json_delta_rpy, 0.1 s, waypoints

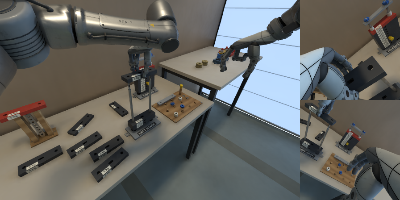R 535 -422 372, 0 0 -100, 90 43 0, 61, tips 12 12 134, 26 90 136, 7 90 136, -11 43 71. L 670 -77 335, -4 8 -100, -86 -52 -1, 42, tips 14 -22 134, 26 -80 135, 7 -81 135, -11 -47 60. Base. Head -11 36. Camera 142 -20 572, 79 -15 -59, -19 -98 0

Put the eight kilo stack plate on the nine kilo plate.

{"right": {"position": {"x": -0.2, "y": 0.6, "z": 0.3}, "rotation": {"roll": -0.1, "pitch": 0.0, "yaw": 0.0}, "thumb": {"thumb_x": -0.2, "thumb_y": -0.1, "thumb_z": 0.7}, "index": {"index_x": -0.7, "index_y": 0.8, "index_z": 0.0}, "middle": {"middle_x": 0.0, "middle_y": -0.1, "middle_z": 0.0}, "ring": {"ring_x": 0.0, "ring_y": -0.3, "ring_z": -0.4}}, "left": {"position": {"x": 0.3, "y": 0.3, "z": -30.0}, "rotation": {"roll": 0.2, "pitch": 1.0, "yaw": -0.7}, "grip": 0.27, "thumb": {"thumb_x": 3.0, "thumb_y": -39.8, "thumb_z": -14.0}, "index": {"index_x": -2.8, "index_y": 22.0, "index_z": -6.2}, "middle": {"middle_x": -1.2, "middle_y": 22.7, "middle_z": -8.3}, "ring": {"ring_x": 0.0, "ring_y": -0.1, "ring_z": 0.0}}, "head": {"pan": -0.2, "tilt": -0.1}}
